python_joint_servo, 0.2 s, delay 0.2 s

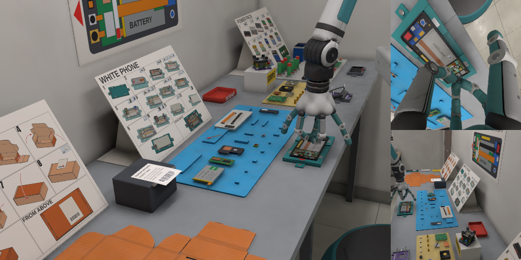R joints -36 25 129 -4 25 -30, 391 234 59, 4 -2 -100, 33 94 0, 6, tips 0 -11 131, 93 -30 144, 8 14 134, -3 5 128, -89 -29 145. Torso joints 705. Base. Camera 519 1361 576, 16 -90 -39, -99 -15 -6
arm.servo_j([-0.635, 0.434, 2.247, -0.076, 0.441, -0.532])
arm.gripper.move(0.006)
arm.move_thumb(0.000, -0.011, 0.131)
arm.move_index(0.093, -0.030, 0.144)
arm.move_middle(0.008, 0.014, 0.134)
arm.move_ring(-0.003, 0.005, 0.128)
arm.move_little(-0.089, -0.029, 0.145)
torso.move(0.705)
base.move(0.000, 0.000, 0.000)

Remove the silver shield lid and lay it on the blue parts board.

arm.servo_j([-0.612, 0.445, 2.227, -0.077, 0.454, -0.472])
arm.gripper.move(0.000)
arm.move_thumb(0.000, -0.007, 0.129)
arm.move_index(0.092, -0.030, 0.144)
arm.move_middle(0.002, 0.001, 0.123)
arm.move_little(-0.090, -0.029, 0.145)
